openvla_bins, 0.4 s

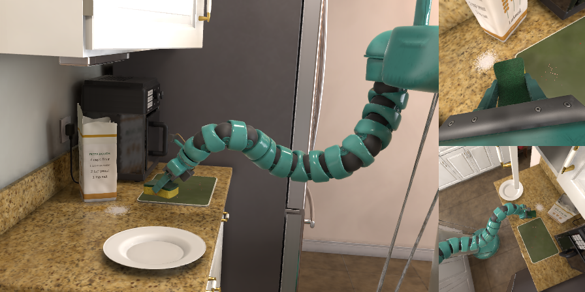R -181 125 1559, -64 65 41, 39 -18 90, 52. Camera 545, 5 -97 -22

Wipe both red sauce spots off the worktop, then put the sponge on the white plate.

131 134 74 129 106 123 118
